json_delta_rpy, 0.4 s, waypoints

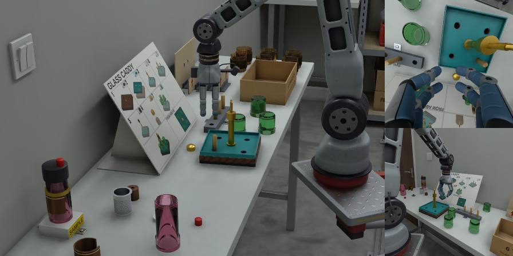R 642 -232 942, 1 1 -100, 32 95 1, 26, tips 19 -21 146, 18 21 146, -18 21 146, -18 -21 146. Base. Camera 1241 1464 1672, -28 -87 -40, -95 31 -2

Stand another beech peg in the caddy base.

{"arm": {"position": {"x": -55.3, "y": -142.0, "z": -22.1}, "rotation": {"roll": -0.3, "pitch": 0.4, "yaw": 17.4}, "thumb": {"thumb_x": 0.0, "thumb_y": -0.4, "thumb_z": 0.0}, "index": {"index_x": 0.0, "index_y": 0.3, "index_z": -0.1}, "middle": {"middle_x": 0.0, "middle_y": -0.5, "middle_z": -0.3}, "ring": {"ring_x": 0.0, "ring_y": 0.2, "ring_z": -0.2}}, "base": {"forward": 0.1, "left": 0.1, "turn_left": 0.0}}
